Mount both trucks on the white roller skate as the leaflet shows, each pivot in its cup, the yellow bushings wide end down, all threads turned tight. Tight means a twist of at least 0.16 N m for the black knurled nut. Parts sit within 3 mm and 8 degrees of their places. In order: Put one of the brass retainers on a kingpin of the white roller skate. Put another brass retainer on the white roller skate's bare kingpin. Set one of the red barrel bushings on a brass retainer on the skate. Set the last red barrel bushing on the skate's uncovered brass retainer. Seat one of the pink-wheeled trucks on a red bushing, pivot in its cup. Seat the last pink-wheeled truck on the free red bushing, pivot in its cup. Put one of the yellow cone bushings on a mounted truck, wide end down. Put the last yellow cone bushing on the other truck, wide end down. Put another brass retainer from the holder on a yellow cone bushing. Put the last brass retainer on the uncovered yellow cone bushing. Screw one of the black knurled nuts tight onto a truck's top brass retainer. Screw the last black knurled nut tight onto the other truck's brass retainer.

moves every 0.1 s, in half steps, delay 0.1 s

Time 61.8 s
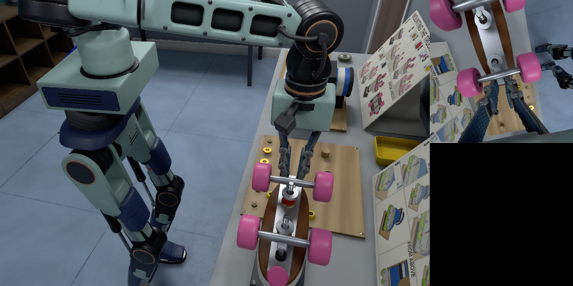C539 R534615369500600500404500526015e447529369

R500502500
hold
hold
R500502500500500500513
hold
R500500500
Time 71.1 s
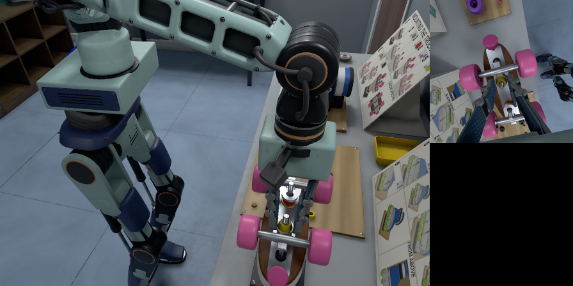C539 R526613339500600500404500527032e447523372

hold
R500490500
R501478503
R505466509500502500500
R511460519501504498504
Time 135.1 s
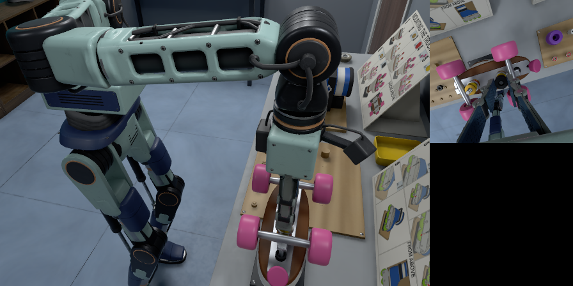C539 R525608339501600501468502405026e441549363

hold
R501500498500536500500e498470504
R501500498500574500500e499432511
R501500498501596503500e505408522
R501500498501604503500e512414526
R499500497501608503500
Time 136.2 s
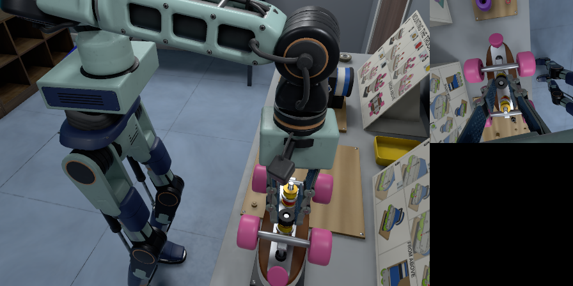C539 R526608340501600501406501534026e444526370

R497500496501610503500e511472514
R497500496501612503500
R497500496501610503500e509486509
R497500496503610504500
R497500496504610502500
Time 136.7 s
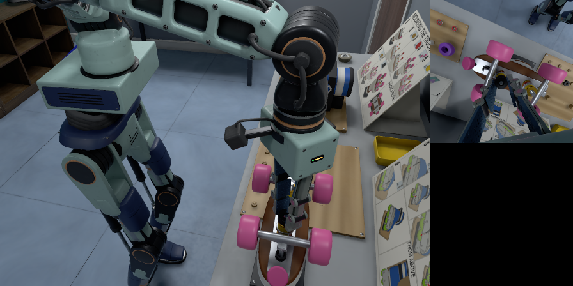C539 R526608339502600501472500596026e445521372

R496500498502612501500
R496500498501610503500
R498500499504608502500
R498498499504612502500
R498498499502610501500e508486511
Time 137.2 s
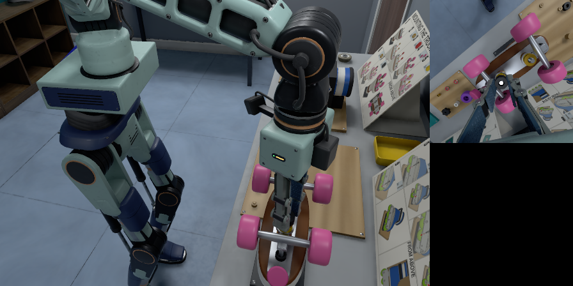C539 R526608339501600501576498565026e449515376

R498498499502608501500
R498498499502610501500e503496504
R498498499502610501500e500500500
R498498499502608501500e498502499
R498498499502608501500e499502497
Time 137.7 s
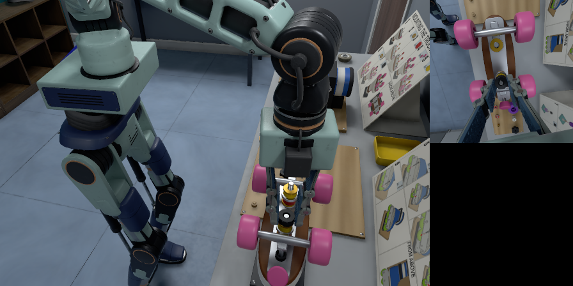C539 R526608339501600501597499477026e450514377

R500498500502608501500e502498501
R500498500502610501500e505496503
R501498498502608501500
R501498498502608501500
R501498498502604501500
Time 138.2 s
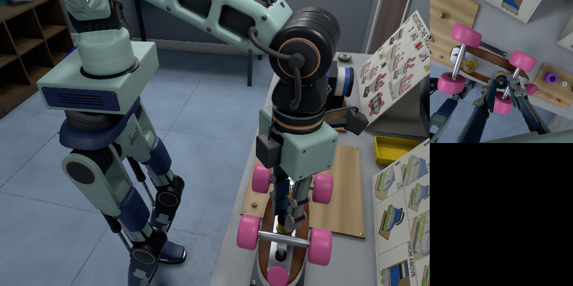C539 R525608339502600501530500405026e450513378

R501498498502584501500
R501500498502558501500e521486517
R501500498502546501500e539472534
R500498496502532501500e535476532
R500498496500514500500
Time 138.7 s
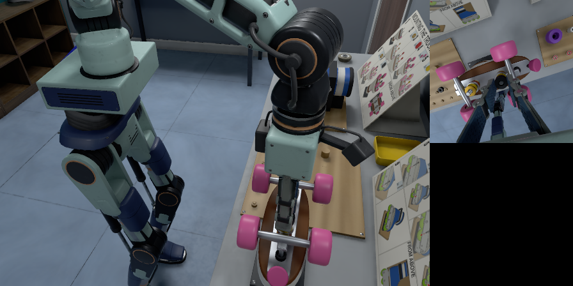C539 R525608339501600502459502409026e458507385

hold
hold
R500498496500502500510
hold
hold
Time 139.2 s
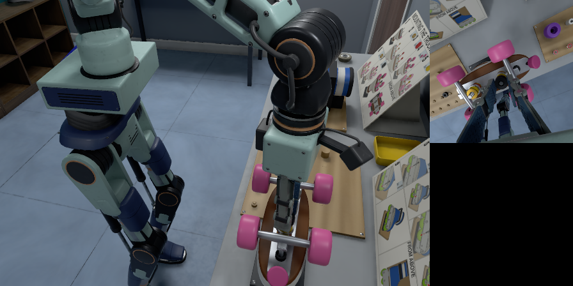C539 R525608339502600502455503411029e458507385

R499500502
hold
hold
hold
R500502500498464499500e482512482
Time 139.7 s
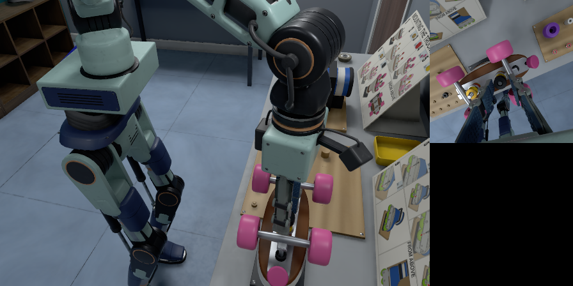C539 R525608339502600502455503411036e458507385

R500502500498426499500e464530463
R498500499498406499500e458538458
R501500498498402499500
R502500501499404497500
R500500500499420497500
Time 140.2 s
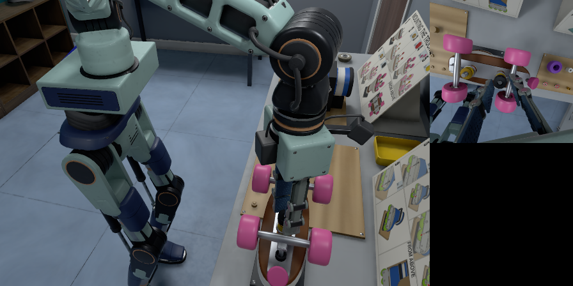C539 R525608339502600502536501407036e450514377

R500500500500452500500
R500500500
R502500501500498500500
hold
R498500499500500500464
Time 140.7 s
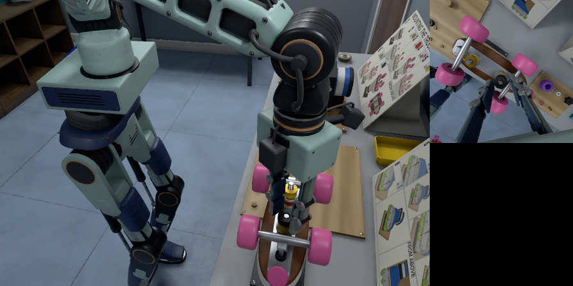C539 R525608339501600502555501417036e449515376

hold
R500500500
hold
hold
hold
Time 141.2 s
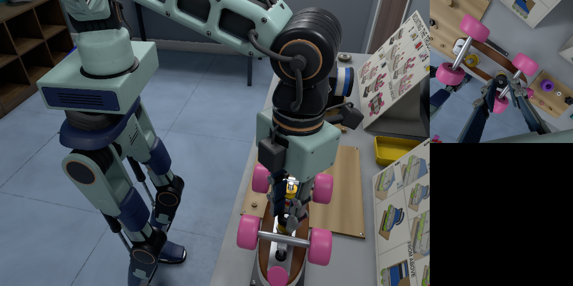C539 R525608339501600502555501417026e449515376

hold
hold
R501500498500536500500
R501500498500574500500
R503500499500596500500
R504500497502600501500
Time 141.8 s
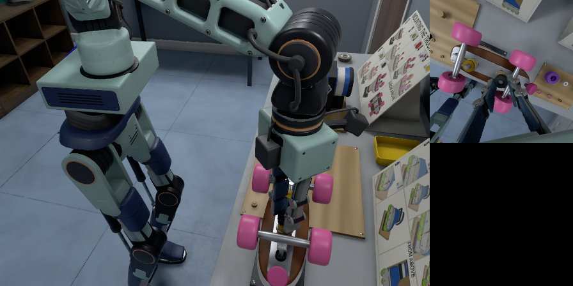C539 R525608339501600502532501405026e450514377

R502500496502584501500
R500500496499564502500
R499500497499552502500e530474530
R500500496500540500500e542464542
R500498496500522500500
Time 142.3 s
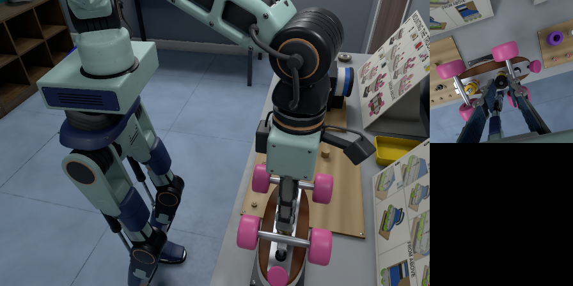C539 R525608339502600502465503407026e455509382

R500498496499508502510
R498498495500504500509
hold
R500500500
hold
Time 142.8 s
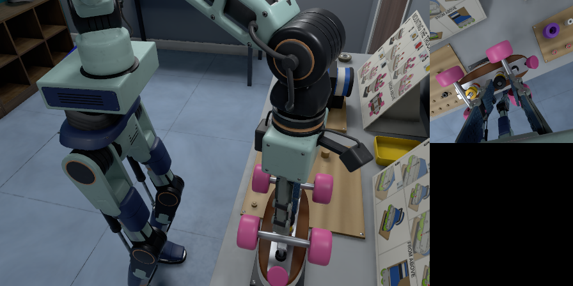C539 R525608339502600502456503410035e458507385

hold
hold
R500490500
R501478503
R501470507500498500500
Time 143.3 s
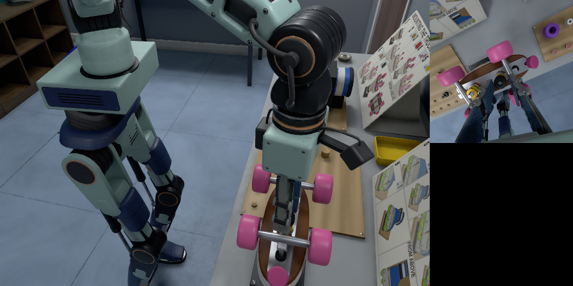C539 R525607339502600502455503411035e458506385

R503468517500494500500
R508472539500488500500
R514478564497480501505e487474518
R519490585497468501500
R522500597500458500500
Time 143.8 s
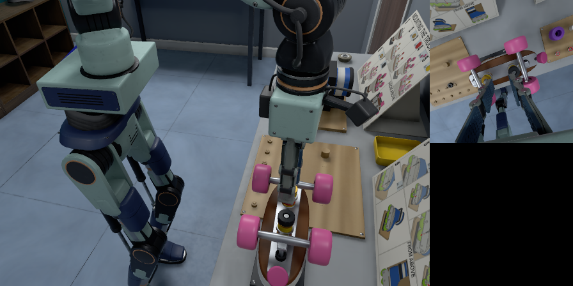C539 R528600352501600501471501404040e455499391

R523512604500450500500
R523524604500444500500
R522536602500442500500
R522546597500442500500
R520556592500442500500
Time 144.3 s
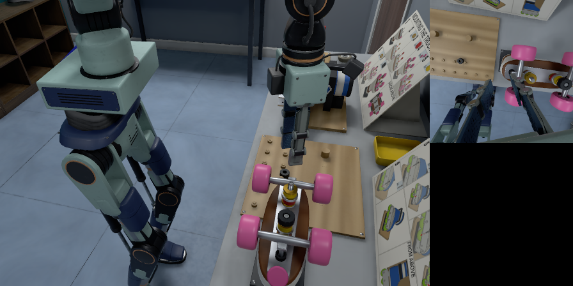C539 R534607380501600500523500403040e457496395

R519564586500442500500
R519570582500442500500
R516574578500444500500
R516578574500444500500
R517582572500442500500
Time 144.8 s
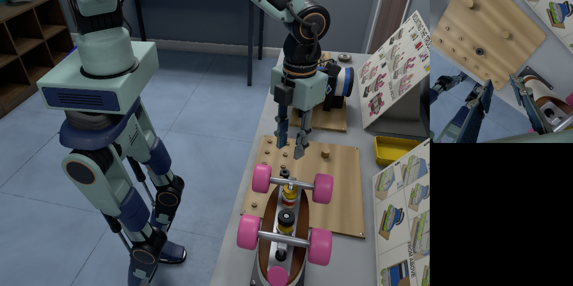C539 R539627403500600500571500429040e469505393

R515582567500444500500e551558487
R513582566500446500500e549566486
R511576556498452499500e542572482
R511568547498460499500e536566486
R507554532501472498500e529546499
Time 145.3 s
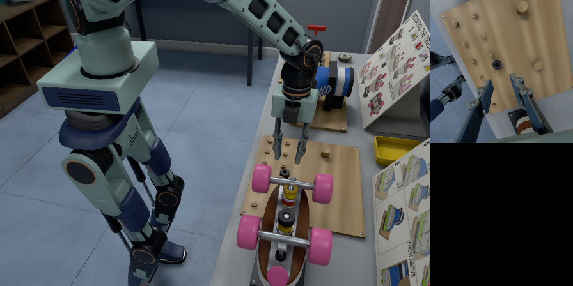C539 R543649419499600499595500470040e482523389

R505542522501482498500e522530504
R502530510500492500500
R501520503
R500510500
R500504500
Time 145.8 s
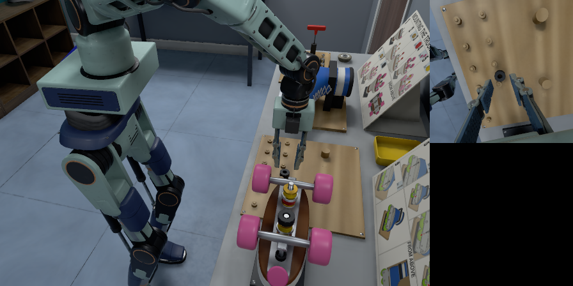C539 R543656422499600499598500479040e486529390

hold
hold
hold
R499510502
R498522504500498500500
R496532505
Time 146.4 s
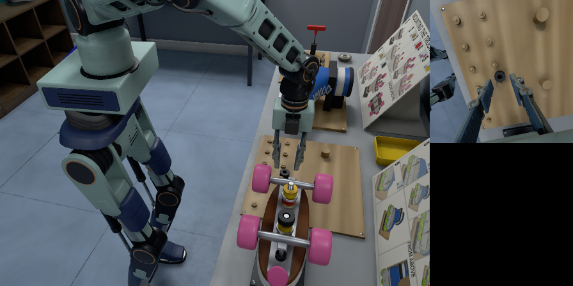C539 R543658422500600499598500479040e487530390

R496534505
R499528502
R500518500
R500510500
hold
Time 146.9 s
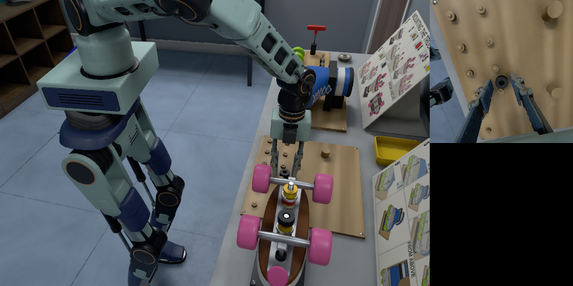C539 R543665423500600500598500479040e489534390

hold
R500500500501500498460
hold
hold
hold
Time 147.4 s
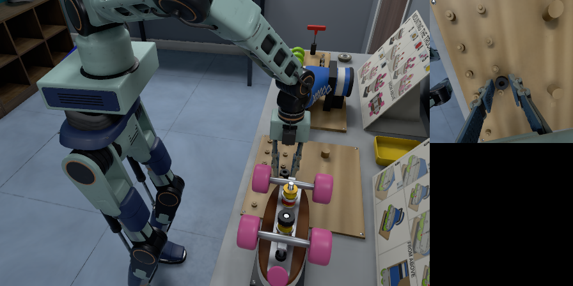C539 R543665423500600500598500479029e489534390

hold
hold
hold
hold
R500494500
R500484500
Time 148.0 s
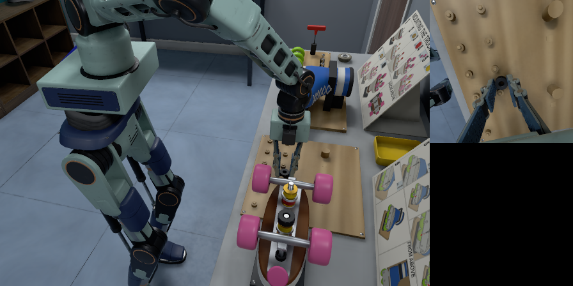C539 R543665423500600500598500479026e489534390

R501470498500498500500
R499456497499494502500
R497442492499484502500
R497430483500474500500
R495424473500460500500
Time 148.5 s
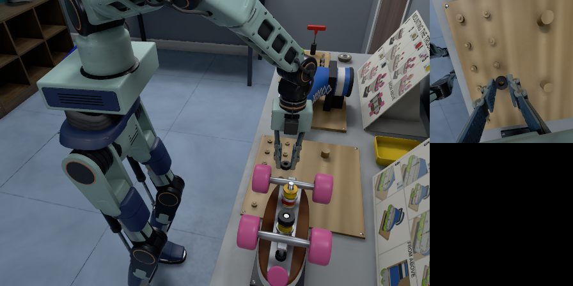C539 R543654422500600499599499488026e483526389

R492422465499448502500
R491426458501438503500
R493430450501426503500
R490434442499414502500
R489438439499408502500
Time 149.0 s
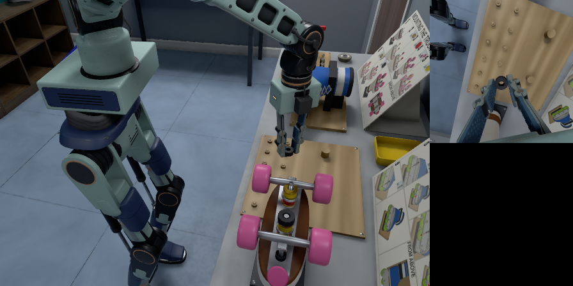C539 R541635412500600500593500538026e471520383

R489440435499406502500
R488444432499404502500
R489446430500404500500
R486450431499406502500
R485450429499406502500
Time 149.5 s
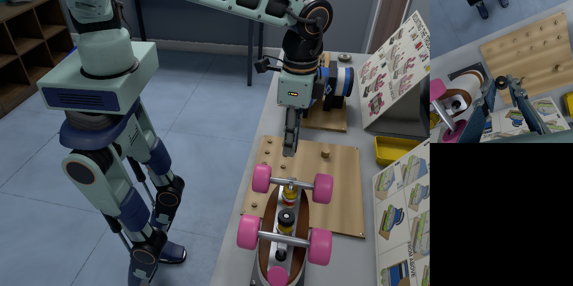C539 R537617393501600500520500598026e454521375

R488452428499406502500
R488452428497404501500e469522481
R487454430498406499500
R486452431500404500500
R488452437499406502500
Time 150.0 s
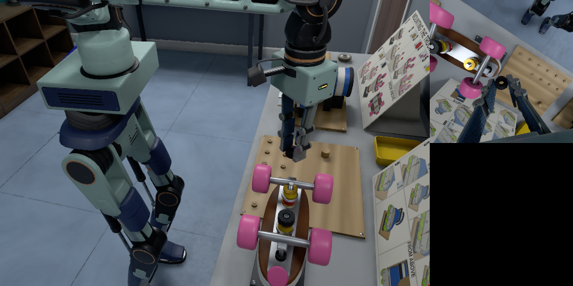C539 R533603373501600500436500576026e445525370

R491454445497404501500
R491460454497404501500
R493468463497404501500
R496476471498406499500e499494502
R498486481498414499500e499494502
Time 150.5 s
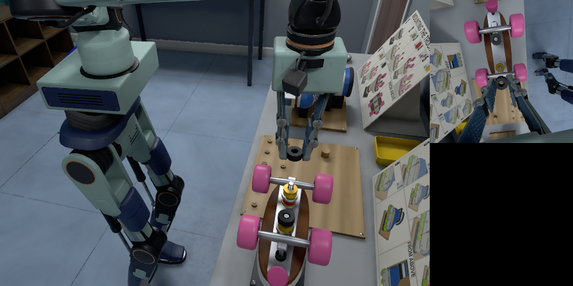C539 R531592360500600500400500496026e444527370

R497496488498420499500e499504497
R498516495499432502500e500500500
R499532497499444502500e500502500
R502540501500458500500e498514495
R501542503500470500500
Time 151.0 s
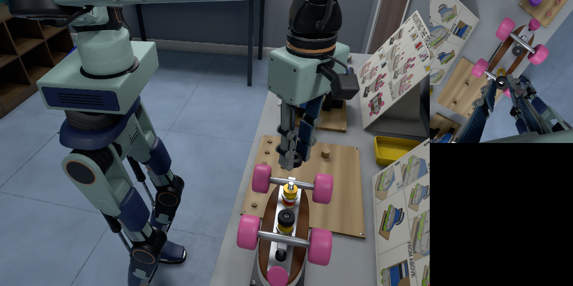C539 R531594358500600499421499439026e444527369

R500536500500482500500
R500526500500490500500
R499518502
R500512500e496492503
Re499482506
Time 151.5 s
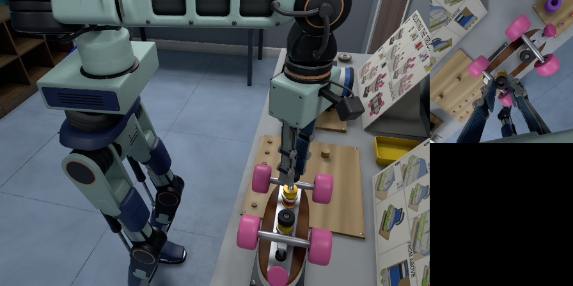C539 R531603358499600500432499427026e444531368

R500500500
Re498492504
hold
R500500500
hold
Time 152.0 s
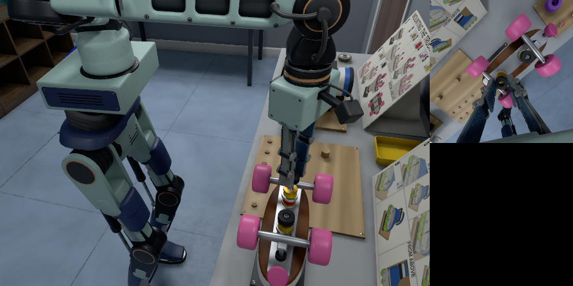C539 R531603358500600500432499427026e444528369

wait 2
R500504500
R499510497
R499514497
R500512500
R502512501
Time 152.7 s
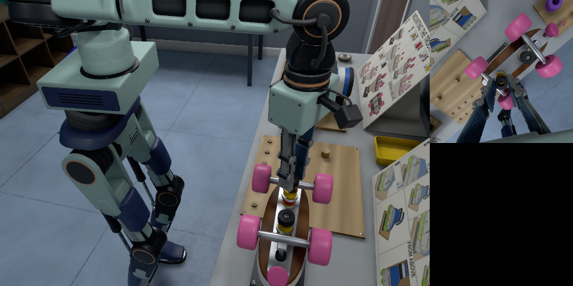C539 R531606357499600500432499427026e444530368

R500512500
R500508500
R498506499501498498500
hold
R500506500500500500500
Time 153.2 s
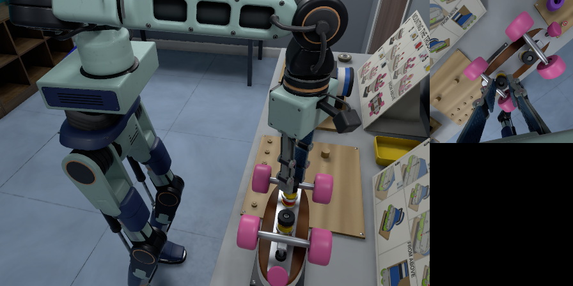C539 R531607358500600500432500427026e444530368

hold
hold
R500506500500538500500
R500506500500576500500
R500506500500596500500
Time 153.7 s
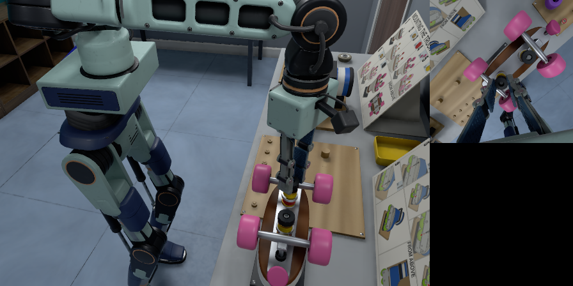C539 R531607358500600499419500442026e444528369

R500506500501604498500
R500506500501610498500
R500506500500612500500
R500506500502612501500
R500506500501610498500
